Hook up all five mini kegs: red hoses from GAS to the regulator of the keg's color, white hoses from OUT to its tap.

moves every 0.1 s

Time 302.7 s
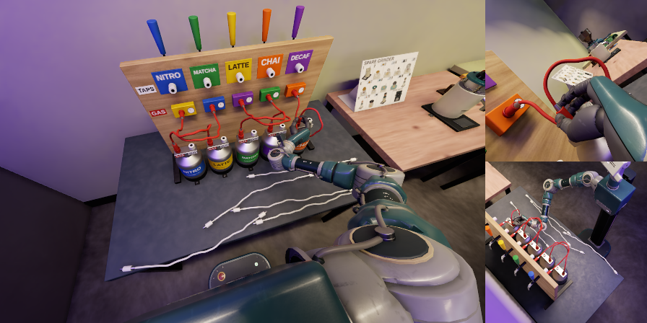C556 R564628392507500600597477493008t521542622i525568627m503564627r490543556l478542551e589600297 E484556

hold
R500499499t499528485i495474491m502477488r500500501
R498499500500500500500t497513494i497483494m502486492r500499502l501499503
Rt495493501i498494498m504497497r500498505l501498507
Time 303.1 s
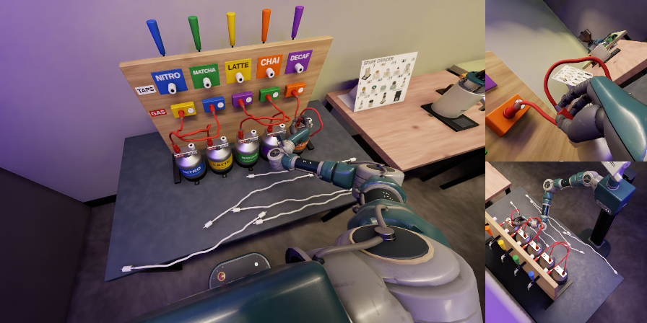C556 R564627392507500600597477493008t520542622i524567627m499563627r490543556l478542551e588600297 E484556

Rt495486502i499499498m506503498r500498508l500499505
R499498500499500504500t494486503l500499504
R500496499497500508500t493486503m502503500r500499505l500500503
R501495499496500509500t493487502r500500502l500500504
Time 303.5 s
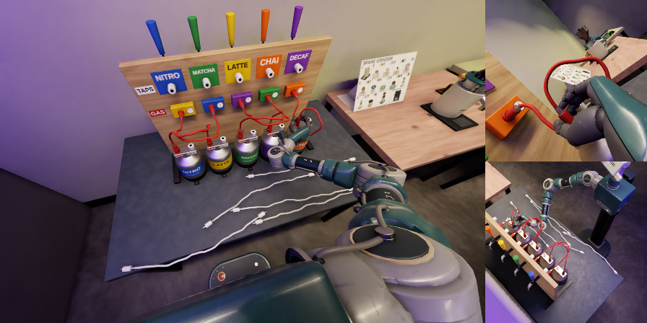C556 R564626392507501600598482493018t518533624i523566625m506566625r490541565l479539558e589599297 E484556

R501495499497500508500t493488501m501500500r500500502l500500504
R500497499498500505500t494489501l501499504
R499499499499500502500
hold
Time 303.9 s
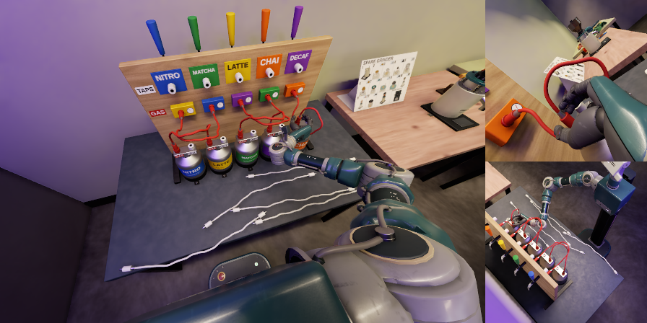C556 R565625392507505600599490494025t514526625i523566625m507566625r490540567l479539562e591597296 E484556

Rt496494500
R499501498500500500500t496495500
R499501497500500501500t496496500l500500499
R499502497500500502500
Rl500500499
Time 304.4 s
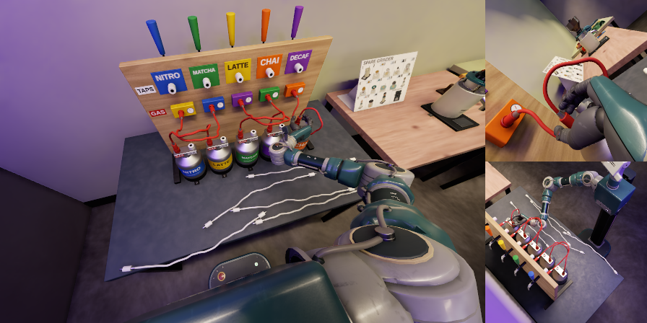C556 R565625392507505600599492493025t514526624i523566625m507566625r490540567l479538562e591597296 E484556

R499501498t497497500l500500499
Rt497497500l500500498
Rt497497501
Rt498499501i500499500m500498500
Rt499506500i500493500m500495500
Rt500505500
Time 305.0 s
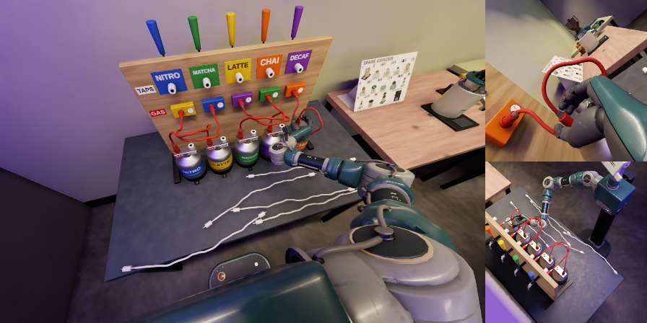C556 R565625392507505600599493493020t516529624i523564625m507564625r490540567l479539560e591597296 E484556

Rt499504500i500496500m500495500
R499500499501500500500t499499500m500499500
Rt500514496i499493498m499492497r500500498l500501499
Rt502529488i498485495m499485493r500500497l501500497
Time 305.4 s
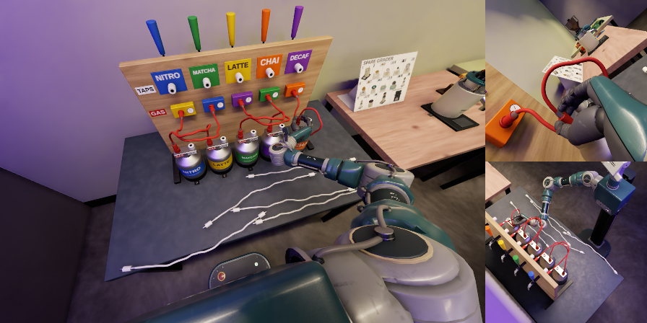C556 R565625392507504600599493493012t517533624i523560625m507562626r490540566l479539559e591598296 E484556

Rt503537481i497480492m498480490r500500497l501500497
Ri497481492r500500497l501500497
Rt503533484i496483493m500482491r500500497l501500497
Rt503531485i496484493m503483492r500500497
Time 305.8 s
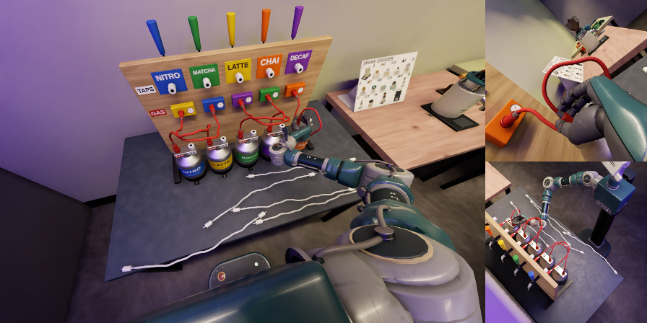C556 R565625392507504600599492493009t516535624i524559625m503561625r490540562l479539556e591598296 E484556

Rt503529487i497484494m503484493r500500497l500500498
Rt501527488i499485494m500485493r500501497l500500498
Rt501525490i499486495m500485494l500501498
Rt500523491i498487496m499486494r500501497
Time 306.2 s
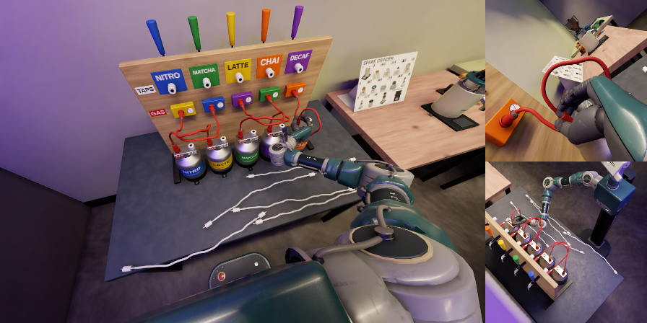C556 R565625392507504600599493493010t518535624i525559625m507561626r490541558l479539553e591598296 E484556

Rt500521492i497488496m498487495l500501499
Rt500520493i497489496m499488495r500501498l500501499
R498503499t501529487i496485494m499484492
R497509499t503539480i496479491m499479489r499502499l500501500
R496512499t503539479l500501500
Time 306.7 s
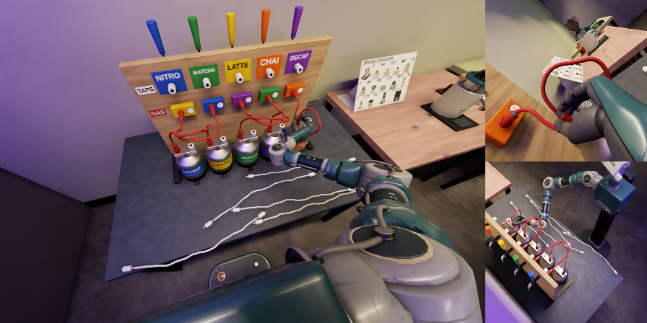C556 R565626392507503600599493493010t518535624i524559626m507561626r490542556l479541551e590598296 E484556

R497511499t502539479m498478489
Rt500540478i489481492m498478488
hold
hold
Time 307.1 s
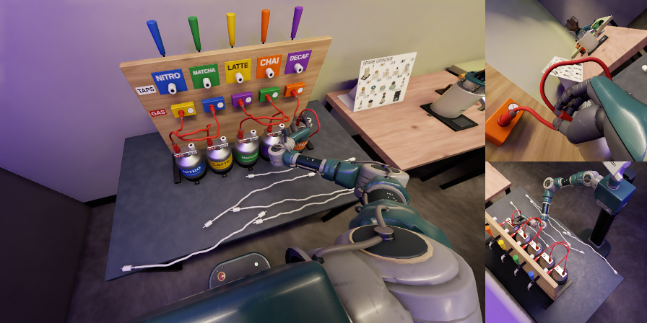C556 R565627393508503600599493493009t521536624i529559626m505560626r489543556l478542551e590599297 E484556

Ri490478490m499477488l500500499
hold
hold
hold
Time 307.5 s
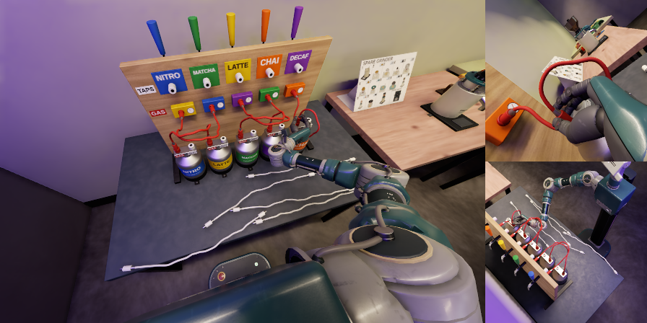C556 R565627393507503600599493493009t522535624i532558626m508560626r489543556l478542550e589599297 E484556

R499500500500500500500
hold
hold
hold
R499499499
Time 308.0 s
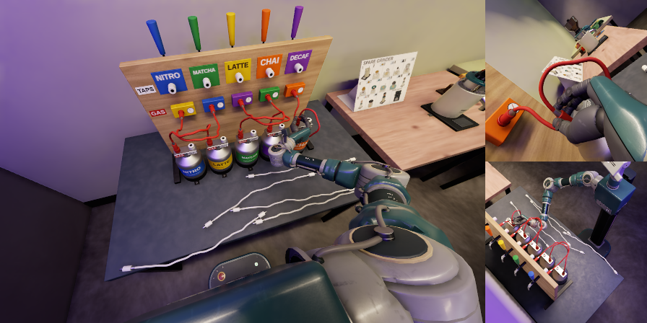C556 R565627392508503600599493493009t521535624i531558626m508560626r489543556l478542550e590599296 E484556

hold
hold
hold
R499499499
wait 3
Rt501540478i489480491
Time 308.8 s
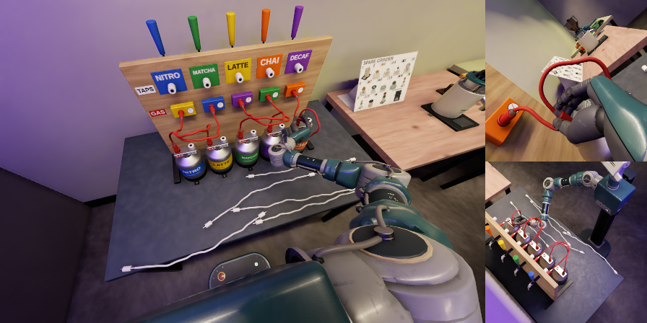C556 R565627392507503600599493493009t521535624i530558626m508560626r489543556l478542550e590599296 E484556

Rt498530486i491486494m497485492r500499501l501500501
Rt496505497i495501498m498501497r501498505l501498505
Rt496484500i500514499m500515499r500499506
Rt496480500i499516499m501517499r500499505l501498507
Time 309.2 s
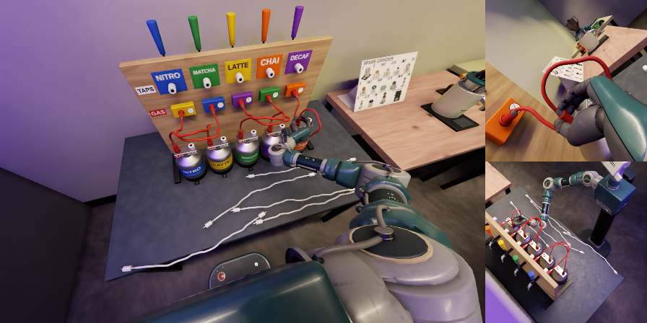C556 R565626392507503600599493493020t519532623i524566625m506568625r490542561l479539555e590599296 E484556

Rt495477501i499519500m500516500l500499506
Rt495479500i500509500m500506500r500500502l500500506
Rt494481500i500502500r500500502
Rt493483500m500498500r500500502
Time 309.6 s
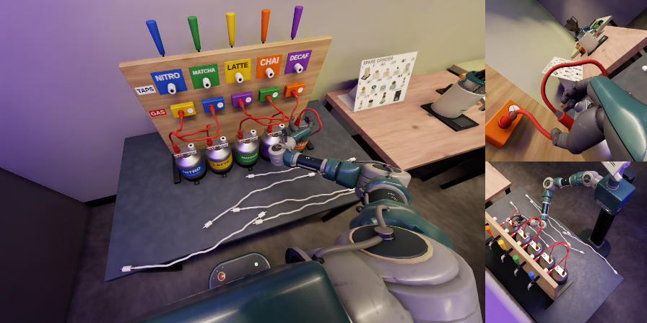C556 R565626392508502600599493492045t518518623i524578625m506579625r490541564l479539561e590598296 E484556

R498502498t493485500
R498502497t492486500r500499501
R497504490498499500500
R496507482t491487500r500499501
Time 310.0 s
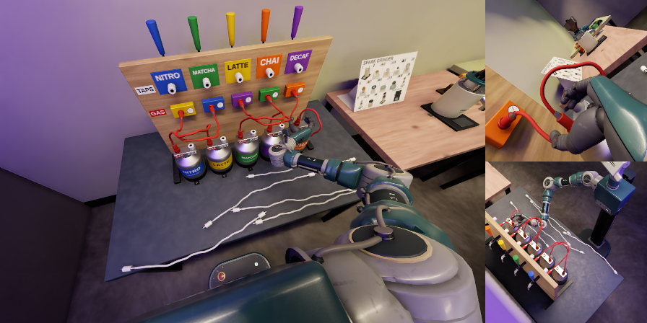C556 R565626390508503600600494492046t519516623i524577625m506577625r490540566l479539561e591598296 E484556

R500513479l500501500
R505520478498499500500t487487500l500500499
R512533477495499503500t484486500
R519538477495500508500t496500500
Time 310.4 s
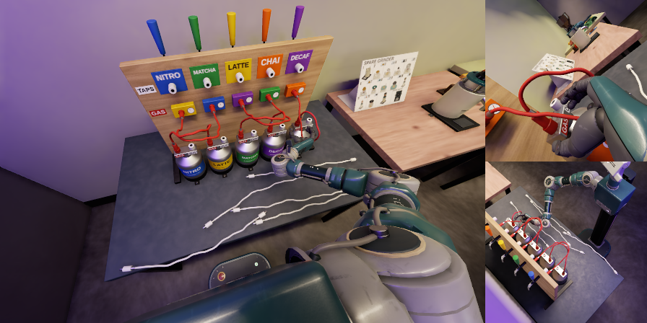C556 R569635382507506600600498493057t508505624i524577625m506577625r490540566l479539560e594599291 E484556

R518537475494501513500t505509501
R514540468490502516500t507511501
R506537459487503519500r501501501l501500500
R496530452486504521500t502504500m500504501r501502503
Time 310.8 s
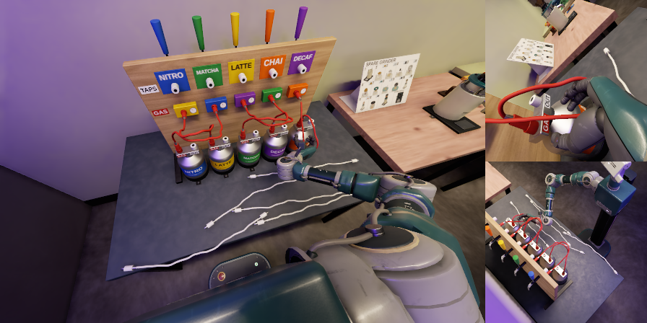C556 R571641376506516599597523491044t514515625i524577625m506572625r488537562l478539559e601597286 E484556

R502500499500500500500t501501500m501507501r502503503 B500500500
Ri500502501m501509501r502503503
Ri500501500m500504500
Rm500501500
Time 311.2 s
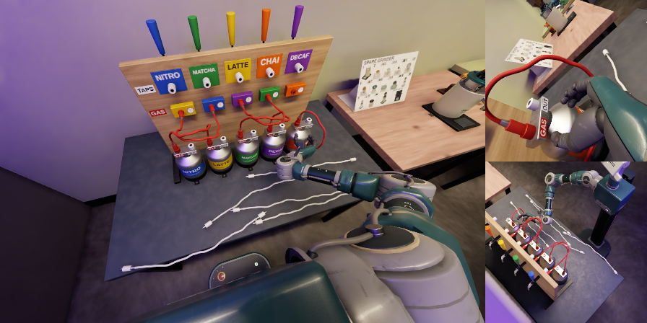C556 R571641378506515599598519491048t515516625i524578625m507581626r490541566l479539560e598597287 E484556

Rm500498500
hold
Rm500498500r500499500
hold
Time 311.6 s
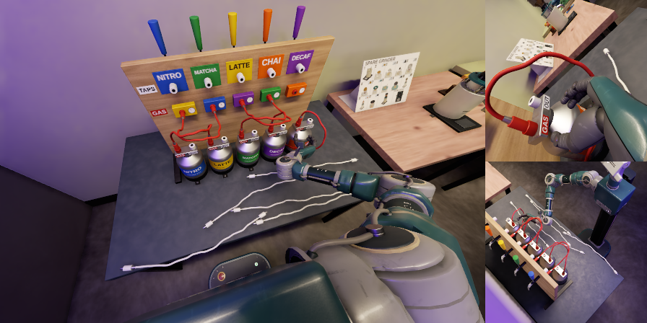C556 R571641378506514599598519491047t515516625i524578625m507578626r490540566l479539560e598597287 E484556

R500499498m500499500
R499498493
R499497488
R499497484
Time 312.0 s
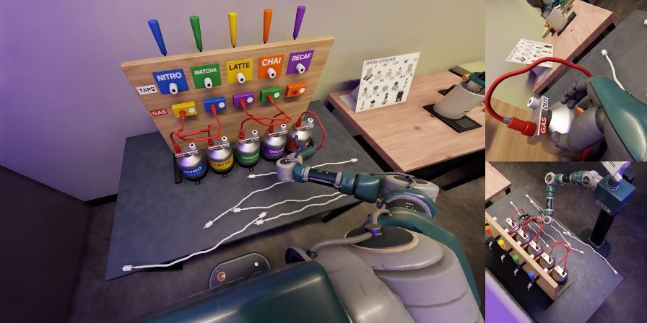C556 R571640374506514599598519491047t515516625i524578625m507578626r490540566l479539560e599597286 E484556

R499496482
R499495481
R499496480i500499500
R499496479
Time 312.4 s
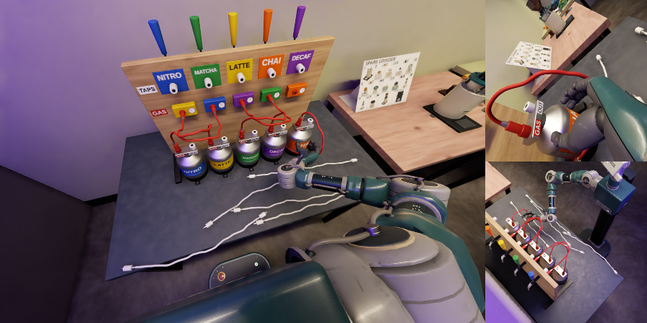C556 R570639367506514599598519491046t515516625i524578625m507577626r490540566l479539560e602595284 E484556

R498495480m500500499
R498496481
R499496482
R499497484m499501500
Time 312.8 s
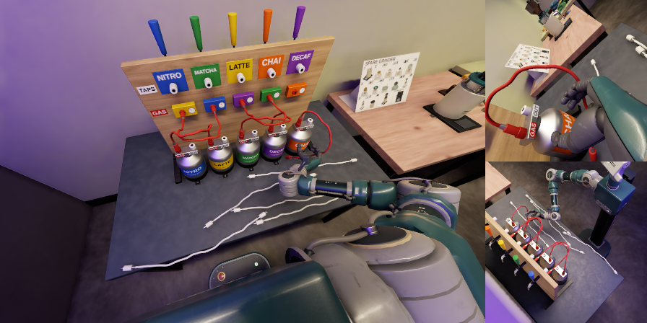C556 R570637359506515599598519491046t515516625i524577625m507577625r490540566l479539560e604593281 E484556

R498497488
R499498494m500500501
R499499498
hold
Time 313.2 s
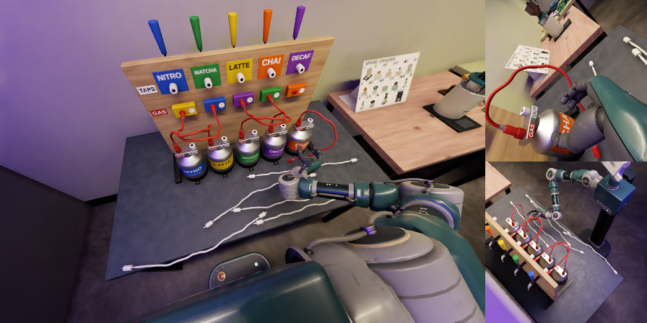C556 R569637357506514599598519491046t515516625i524577625m506577626r490540566l479539560e605593281 E484556

hold
hold
hold
R500500498
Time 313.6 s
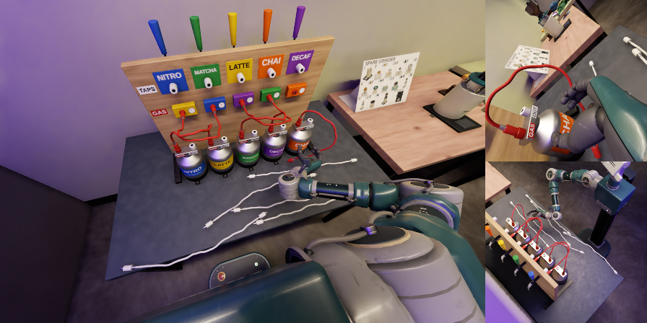C556 R569637357506514599598519491046t515516625i524577625m506577626r490540566l479539560e605593281 E484556

hold
hold
hold
R503498494t500495500i500506501m500506500
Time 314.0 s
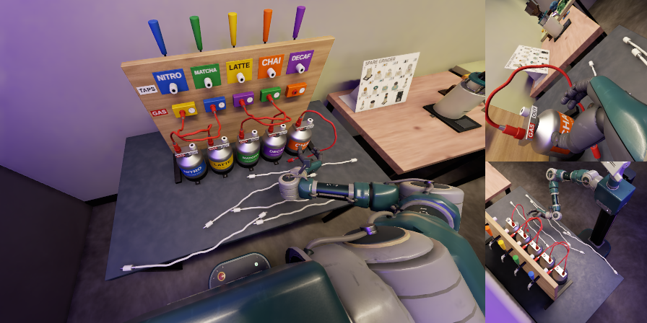C556 R570637356506514599598519491046t515516625i524577625m506577626r490540566l479539560e605593281 E484556

R508498489t500493500i500508501m500508500
R514498486i500507500
R519498486
R523499489
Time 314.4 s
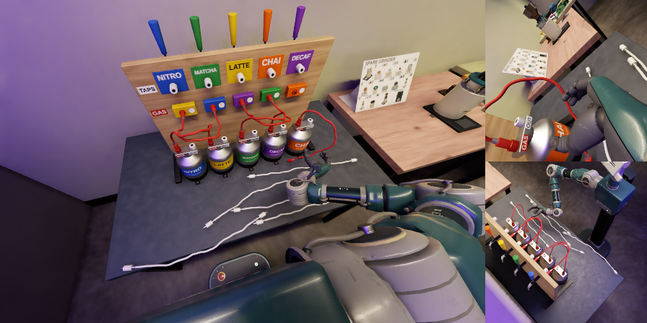C556 R576636352506514599598519491060t515509625i524585626m506585626r490540566l479539560e609587278 E484556

R525500494
R526500499
R525500504
R520501510
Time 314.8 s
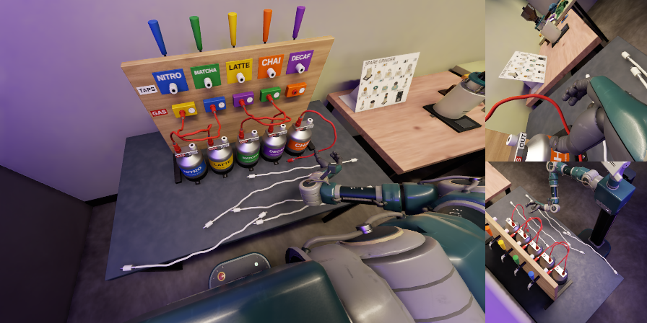C556 R588637352506514599598519492061t515509625i524585625m506585626r490540566l479539560e613579275 E484556

R515501517
R509501521
R504501521
R501501518
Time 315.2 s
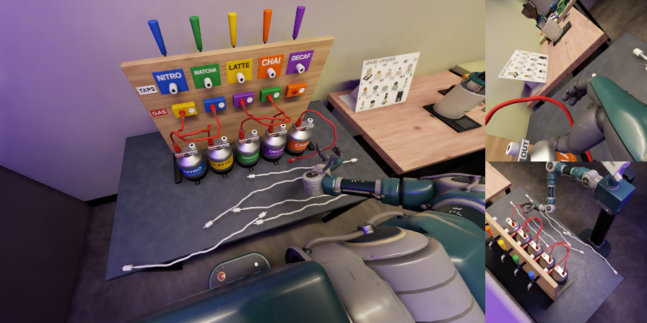C556 R592637361506514599598519491061t515509625i524585625m506585626r490540566l479539560e613579276 E484556

R501501513
R500500506
hold
hold
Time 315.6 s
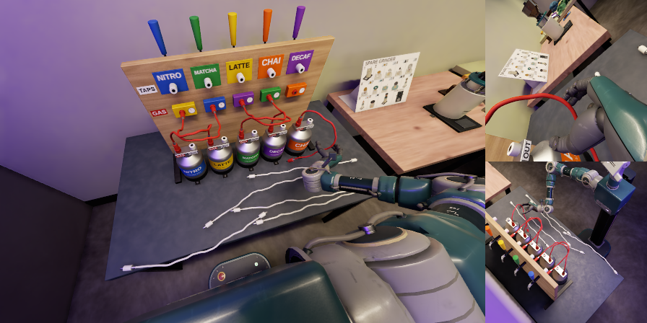C556 R592638364506514599598519491061t515509625i524585625m506585626r490540566l479539560e612581277 E484556

R503501504t500502500i500497500m500497500
R507503510t500504500i500495500m500495500
R505502507i500495500m500495500
Rt500503500i500495500m500495500
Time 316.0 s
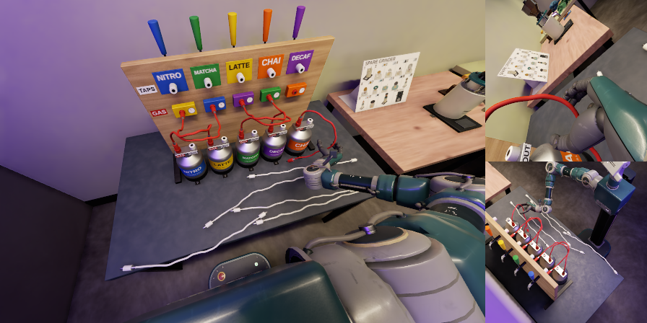C556 R594639367506514599598519491053t515512625i524580625m506580626r490540566l479539560e611581278 E484556

Rt500503500i500495500m500494500
R499499499t500503500i500495500m500494500
Rt500504500i500495500m500494500
Rt500504500i500495500m500494500
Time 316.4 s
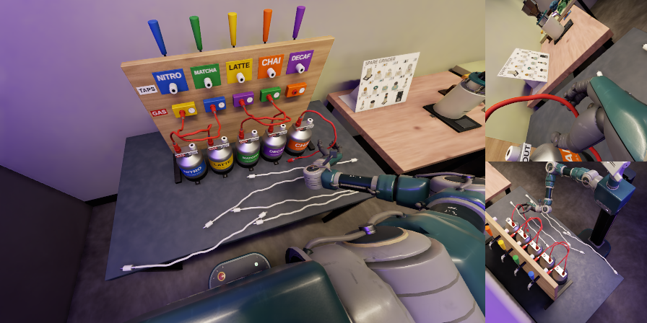C556 R594639367506514599598519491043t515516625i524574625m506573626r490540566l479539560e611581278 E484556

Rt500505500i500495500m500494500
Rt500505500i500495500m500494500
Rt500505500i500495500m500494500
Rt500506500i500495500m500494500
